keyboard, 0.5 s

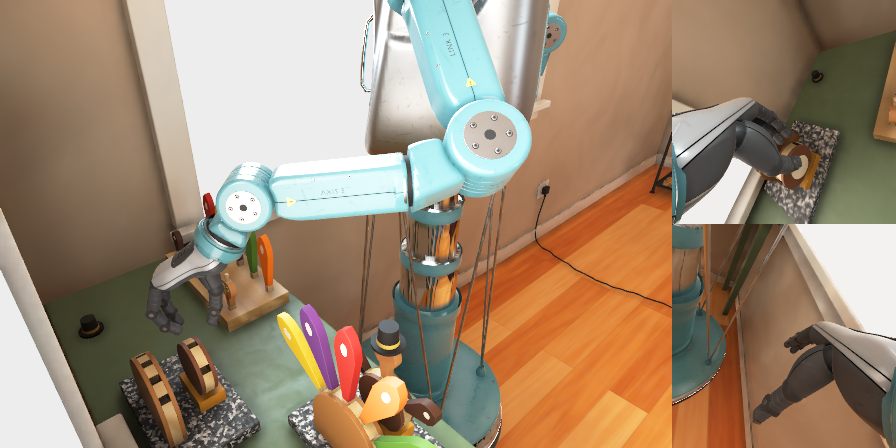R 296 644 1247, 0 100 0, -100 0 5, 96, tips 15 -12 123, 21 106 124, 4 106 125. L -212 450 515, 2 100 2, 99 -2 10, 32, tips 15 -23 124, 21 -71 126, 4 -70 125. Base. Camera 1336, -1 50 86, 100 2 0

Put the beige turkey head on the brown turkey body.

L> d2 r2 w20 e21
